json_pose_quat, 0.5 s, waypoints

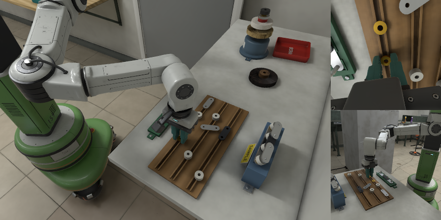R 721 -343 28, 0 0 -100, 87 -49 0, 19. Base. Camera 728 -751 593, -8 68 -73, 100 7 -5
{"arm": {"position": [0.721, -0.343, 0.028], "rotation": [0.002, 0.864, 0.504, 0.001], "gripper": 0.019}, "base": [0.000, 0.000, 0.000]}

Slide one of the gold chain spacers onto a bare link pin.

{"arm": {"position": [0.701, -0.330, 0.071], "gripper": 0.000}}
